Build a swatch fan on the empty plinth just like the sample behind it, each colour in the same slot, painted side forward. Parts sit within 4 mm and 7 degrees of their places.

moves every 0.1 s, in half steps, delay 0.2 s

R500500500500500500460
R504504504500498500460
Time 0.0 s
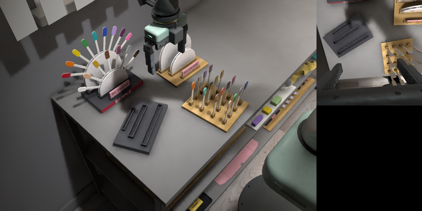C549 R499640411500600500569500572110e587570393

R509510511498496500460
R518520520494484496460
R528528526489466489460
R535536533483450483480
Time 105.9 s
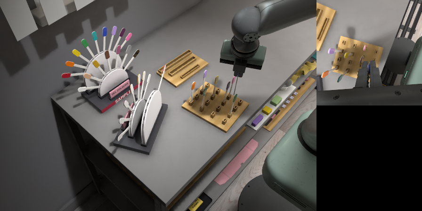C549 R549656413505595530599500485003e627563382

R437494463492410497500
R437496463494412498500
R437494463494412498500
R437492465494412496500
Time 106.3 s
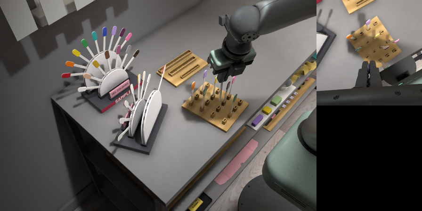C549 R535654405488597522587499550003e625563384

R437488467496410496500
R441486467497410494500
R440482469499410494500
R440482471501410494500
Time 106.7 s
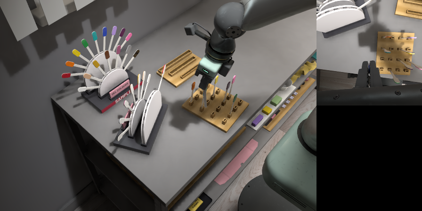C549 R519651396481598506528500596003e615563385

R442478473501410494500
R444476475501410494500
R444474479502412494500
R443472481504412494500
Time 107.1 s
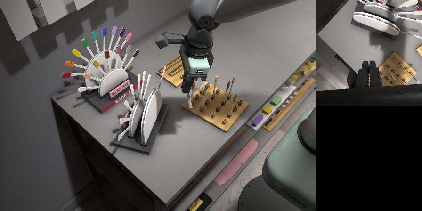C549 R508647391485599495470500595003e602565386

R439468483504412496500e428522500
R437468483504418496500
R435472483504436498500
R437480487502456500500
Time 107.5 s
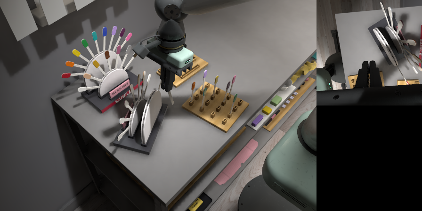C549 R495640386494599491417500556003e586570387

R453496492502476500500
R470512499
R486518503500498502500
R498516504
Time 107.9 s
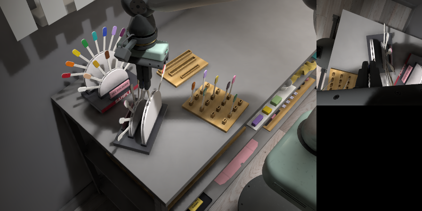C549 R483638384498600492405500531003e574575388

R502510502
hold
hold
hold
